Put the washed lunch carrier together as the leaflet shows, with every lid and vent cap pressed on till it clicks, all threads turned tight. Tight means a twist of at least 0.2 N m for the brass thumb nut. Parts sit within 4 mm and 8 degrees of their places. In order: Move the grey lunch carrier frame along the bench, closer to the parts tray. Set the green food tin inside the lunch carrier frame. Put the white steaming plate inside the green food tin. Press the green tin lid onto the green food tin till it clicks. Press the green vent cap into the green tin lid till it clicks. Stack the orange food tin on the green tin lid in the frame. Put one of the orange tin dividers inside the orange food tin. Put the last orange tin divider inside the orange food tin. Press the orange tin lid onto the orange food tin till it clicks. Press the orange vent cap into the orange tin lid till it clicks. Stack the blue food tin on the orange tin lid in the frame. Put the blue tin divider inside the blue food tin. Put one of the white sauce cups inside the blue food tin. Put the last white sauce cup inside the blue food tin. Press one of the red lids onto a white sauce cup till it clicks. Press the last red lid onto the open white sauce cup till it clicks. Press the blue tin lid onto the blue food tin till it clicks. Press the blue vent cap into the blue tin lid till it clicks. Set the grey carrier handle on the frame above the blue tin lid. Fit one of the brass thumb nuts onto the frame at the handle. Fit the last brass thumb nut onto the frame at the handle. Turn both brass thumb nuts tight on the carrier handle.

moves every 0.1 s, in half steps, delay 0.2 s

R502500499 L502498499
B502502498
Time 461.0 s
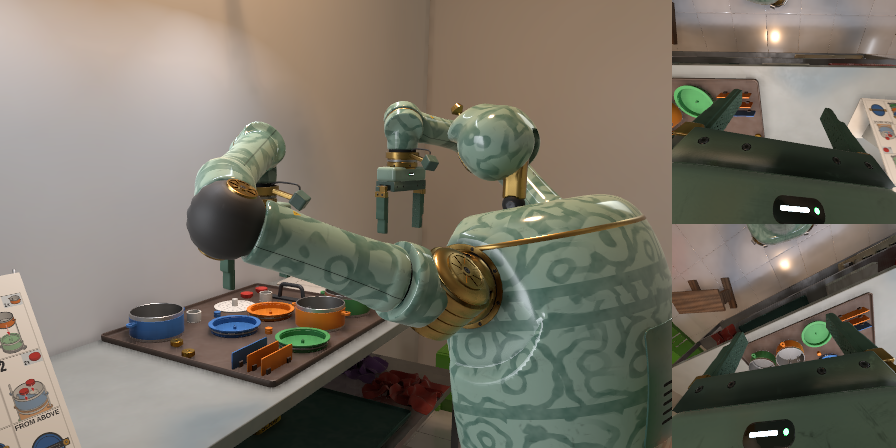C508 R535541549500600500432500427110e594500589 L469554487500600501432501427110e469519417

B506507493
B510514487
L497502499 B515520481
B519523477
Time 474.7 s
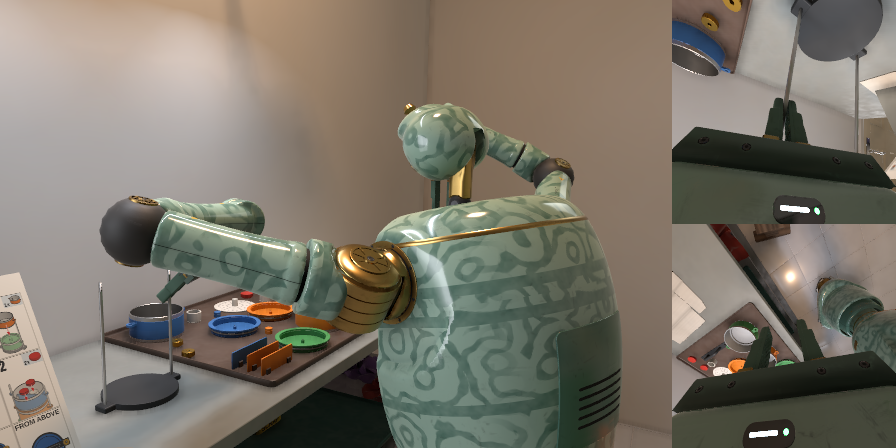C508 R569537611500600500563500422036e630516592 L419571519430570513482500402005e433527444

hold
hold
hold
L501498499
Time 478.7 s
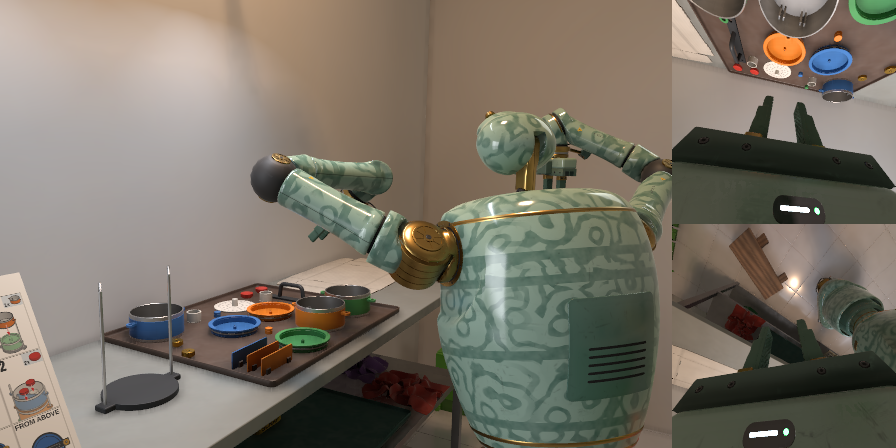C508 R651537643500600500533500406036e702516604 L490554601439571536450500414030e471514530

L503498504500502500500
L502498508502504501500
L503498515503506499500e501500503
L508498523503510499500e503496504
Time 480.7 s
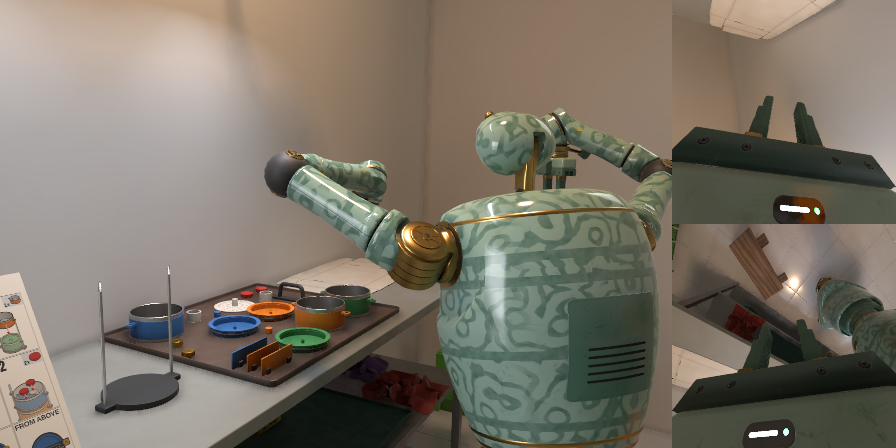C508 R651537643500600500533500406036e702516604 L517533651489528595404474497030e477512543

L608478515535570582500
L605494499538570586500
L600504488543570593500
L587516481547568598500
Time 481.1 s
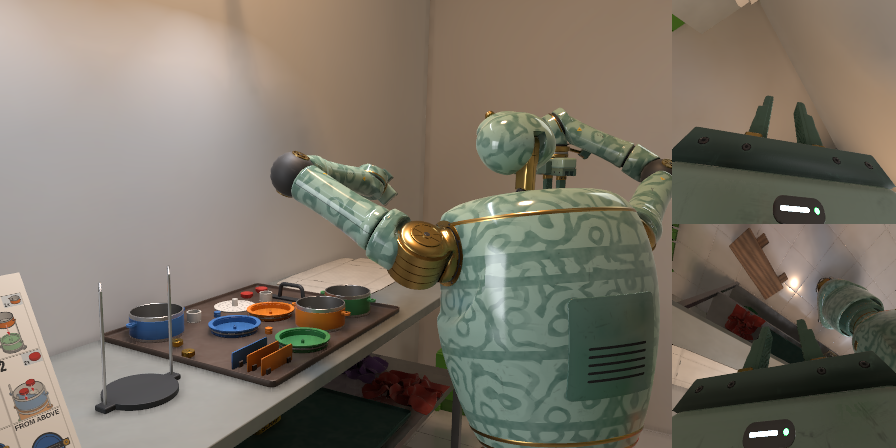C508 R651537643500600500533500406036e702516604 L539526658529510595440425526030e479513548

L569524480553564601500
L547530480555562600500
L526538482554560595500
L509550487552558594500e516506525
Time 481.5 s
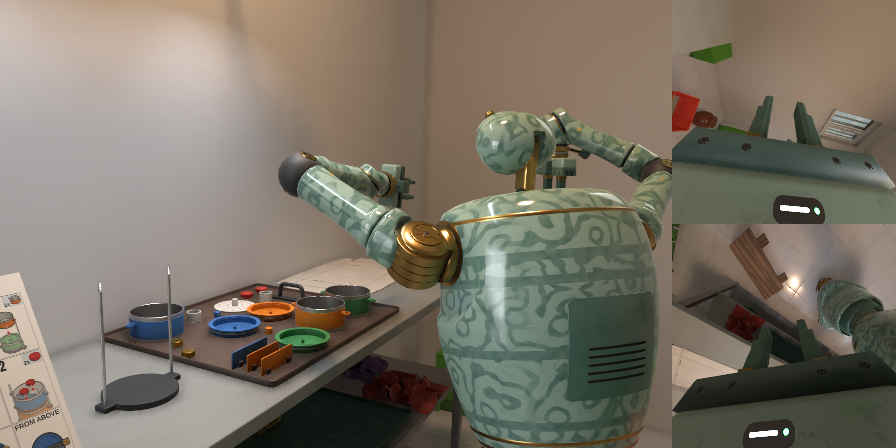C508 R651537643500600500533500406036e702516604 L558529655564516575519402505030e483513554

L492556489548558592500e520498522
L476560490544558592500e516504520
L461562493538556586500e516508522
L452560497532556581500e517508523
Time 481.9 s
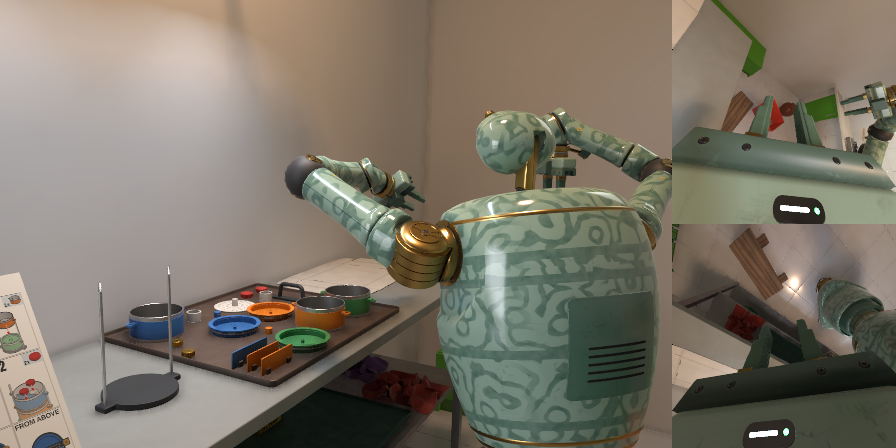C508 R651537643500600500533500406036e702515604 L560539653573542554568445451030e486515559

L446556496526556575500e517508523
L444552495518554568500e516510520
L442546494512552563500e517512523
L445538493508550557500e517510523
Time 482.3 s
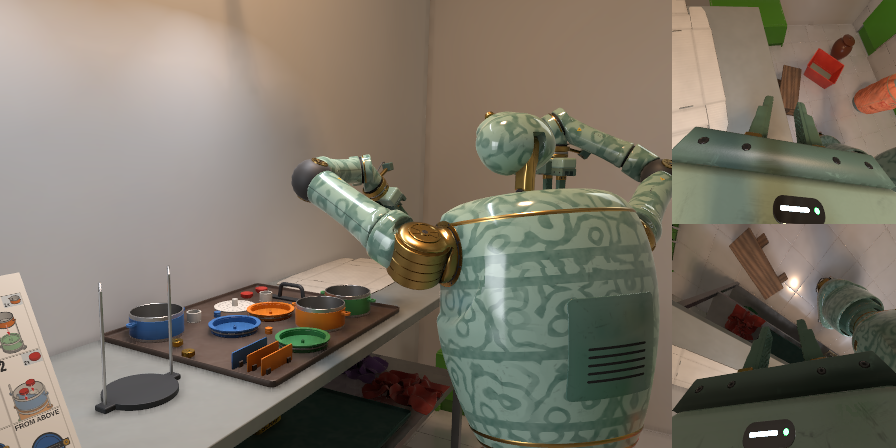C508 R651537643500600500533500406036e702516604 L550553652558571540554503416030e489517563

L446532491503548549500e515508519
Re500500500 L449528489499546545500e517512518
L451524490496540541500e516512517
L454518489495536536500e514512516
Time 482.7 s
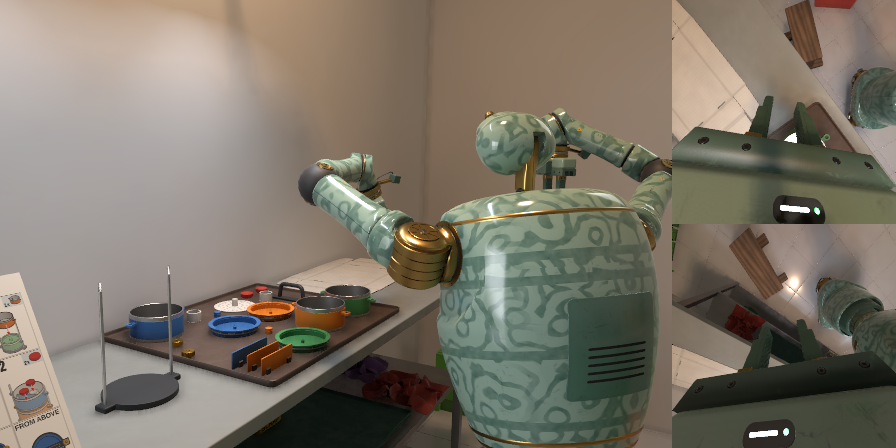C508 R651537643500600500533500406036e702516604 L538562651536589528513525404030e492520568

L459516487491534529500e513512514
L464512487489532524500e515510515
L468510487489528521500e513508509
L473508488491522518500e509508509
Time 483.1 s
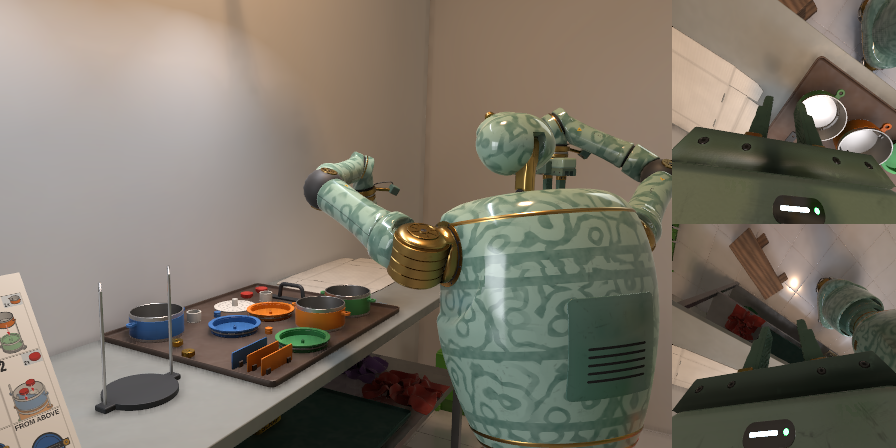C508 R651537643500600500533500406036e702516604 L527566648517597516479520404030e495523571

L477504488490520515500e510508507
L479504489491518513500e508508506
L484504492493514510500e506506506
L489502492493510505500e506504506
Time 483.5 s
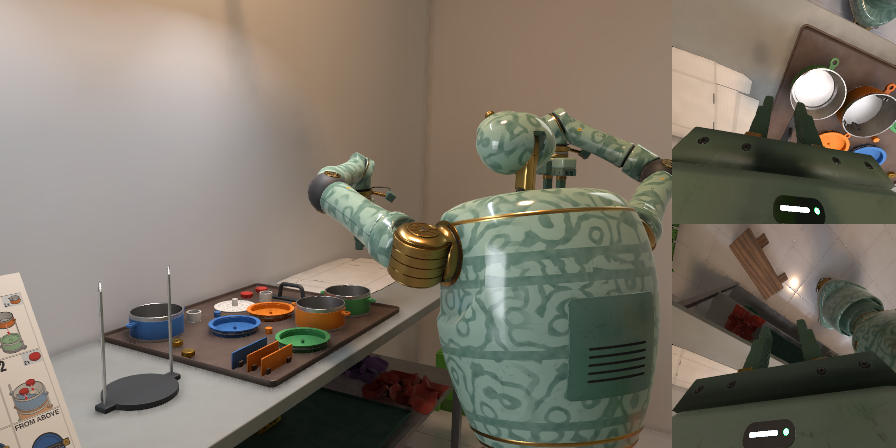C508 R651537643500600500533500406036e702516604 L521568646506600506459508409030e497524573

L492500494495506504500e504502505
L494500494496504503500e503504504
L497500496496504503500
L498498499499502502500
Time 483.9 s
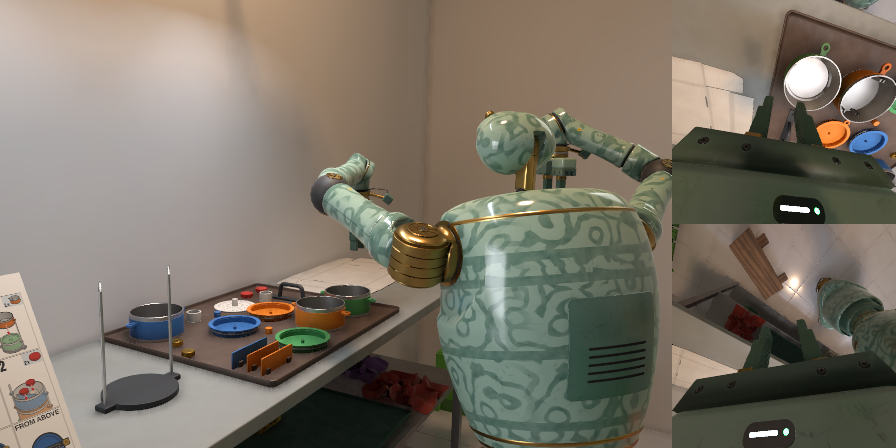C508 R651537643500600500533500406036e702516604 L518569644501600501452501413030e498526575

hold
hold
hold
hold
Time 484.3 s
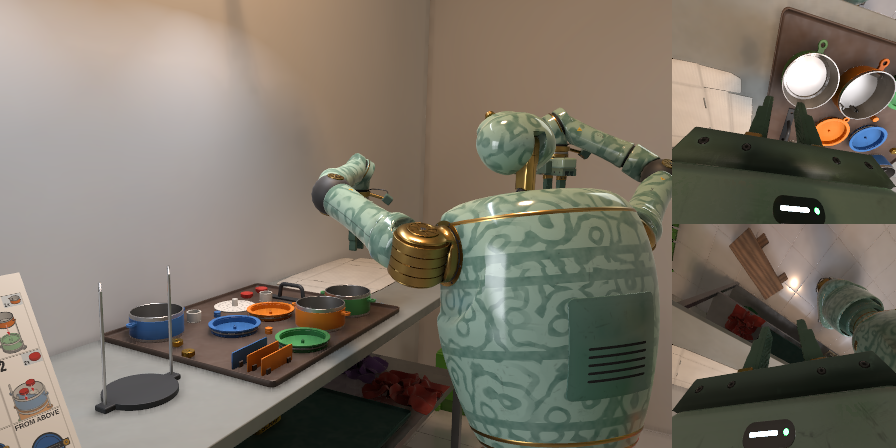C508 R651537643500600500533500406036e702516604 L517569644500600500450500413030e499526575

hold
L501500498
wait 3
L506522497500502500500
L509550496500504500500
L508574498500506500500
L509588496503506499500
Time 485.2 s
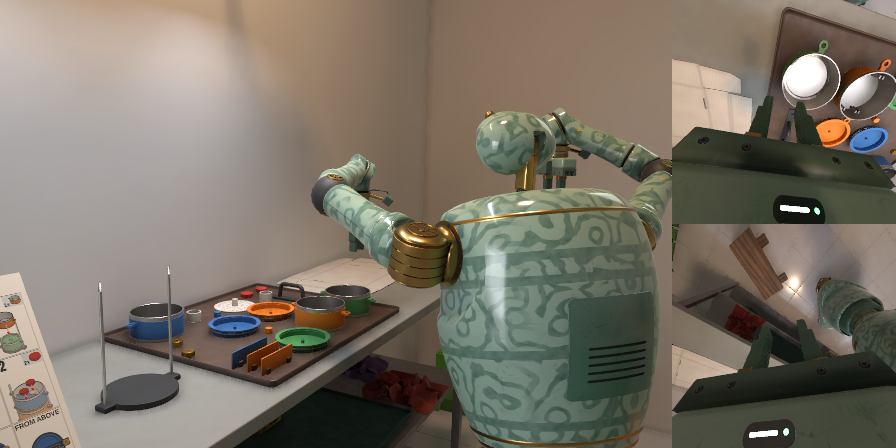C508 R651537643500600500533500406036e702516604 L518571644500600500450500414030e498527575

L509576496
L504556497500502500500
L501528498
hold
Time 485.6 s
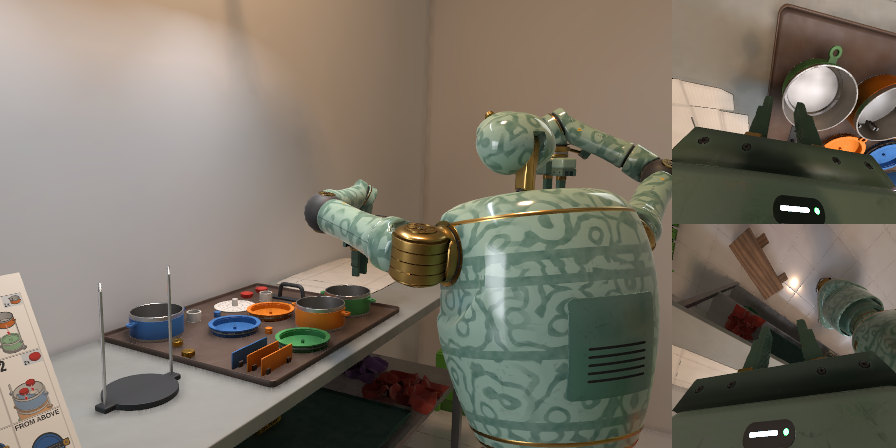C508 R651537643500600500533500406036e702516604 L520589644500600501447501415030e495537575

hold
hold
hold
L497506501500496500500
L495512502500492500500
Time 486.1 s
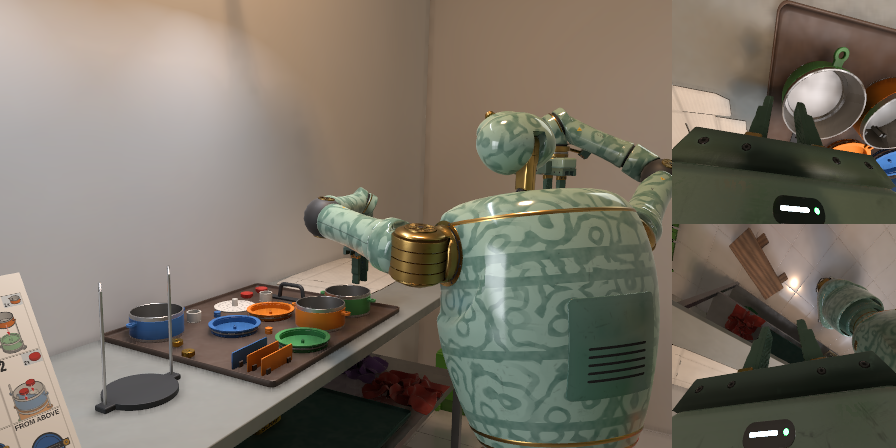C508 R651537643500600500533500406036e702516604 L520592643500600500446500416030e495539575

L496522500500494500500
L498528499
L501528498
L501524498
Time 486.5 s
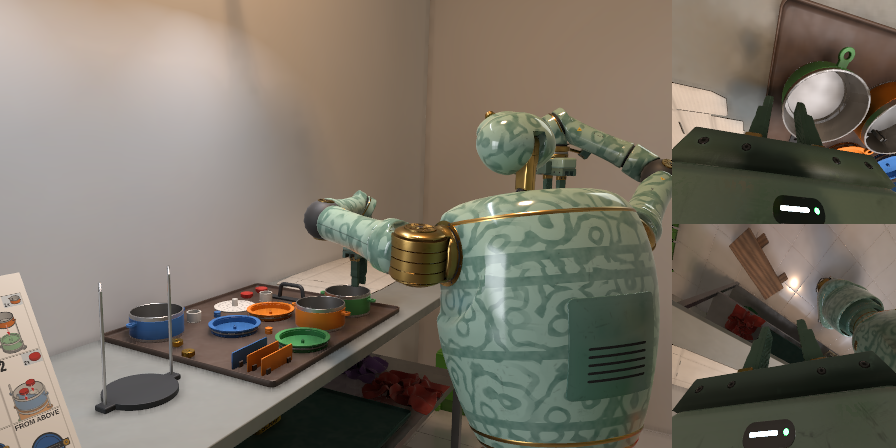C508 R651537643500600500533500406036e702516604 L519595644500600500450500414030e495540575

L500512500
hold
hold
L499500497500500500470
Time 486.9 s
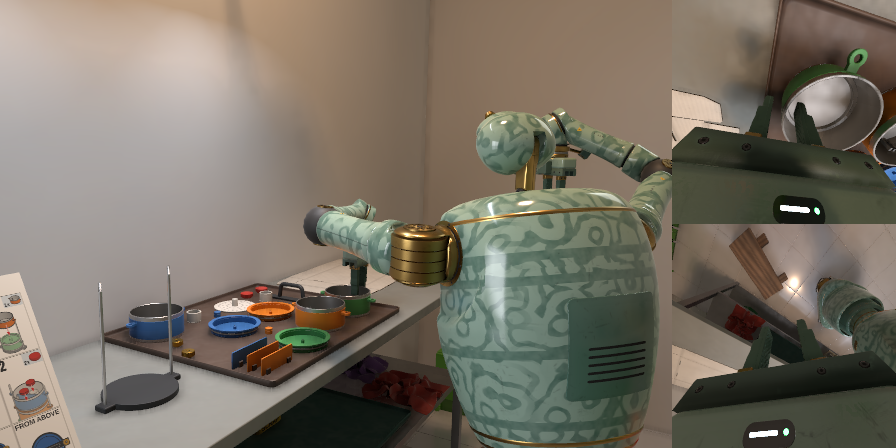C508 R651537643500600500533500406036e702516604 L519600644500600500450500414030e494543576

hold
hold
hold
hold
